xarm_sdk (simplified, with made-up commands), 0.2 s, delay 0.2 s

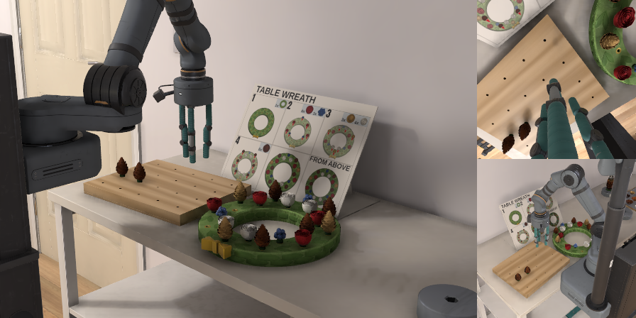R 483 1 129, 0 -1 -100, 13 -99 1, 45. Camera -645 -1271 649, 68 67 -30, 70 -71 1
arm.set_servo_cartesian([483.3, 0.5, 128.8, 179.6, -0.2, 7.5])
arm.set_gripper_position(301)

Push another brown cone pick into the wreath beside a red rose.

arm.set_servo_cartesian([445.3, 90.4, 128.0, 180.0, 0.1, 7.6])
